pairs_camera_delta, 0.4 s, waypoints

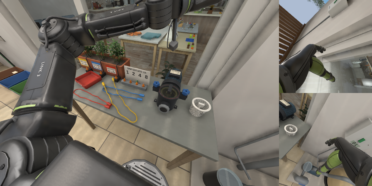R 508 65 133, 0 69 72, 41 -66 63, 96, tips 15 -12 123, 23 106 124, 6 106 125, -10 40 66, -21 39 60. L 238 -323 301, 51 -67 55, -80 -12 59, 96, tips 15 12 123, 23 -106 124, 6 -106 125, -10 -40 66, -21 -39 60. Base. Head 24 46. Camera 482, 0 -69 -72

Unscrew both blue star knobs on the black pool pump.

R: position x=+0 y=-1 z=+0 rotation rx=+0.0 ry=+0.1 rz=-0.1 thumb thumb_x=+0 thumb_y=+0 thumb_z=+0 index index_x=+0 index_y=+0 index_z=+0 middle middle_x=+0 middle_y=+0 middle_z=+0 ring ring_x=+0 ring_y=+0 ring_z=+0 little little_x=-1 little_y=+0 little_z=+1 | L: position x=-55 y=+29 z=+63 rotation rx=-48.9 ry=+1.5 rz=-20.2 thumb thumb_x=+0 thumb_y=+0 thumb_z=+0 middle middle_x=+0 middle_y=+0 middle_z=+0 ring ring_x=+0 ring_y=+0 ring_z=+0 little little_x=+0 little_y=+0 little_z=+0 | base forward=+0 left=+1 turn_left=+0.0
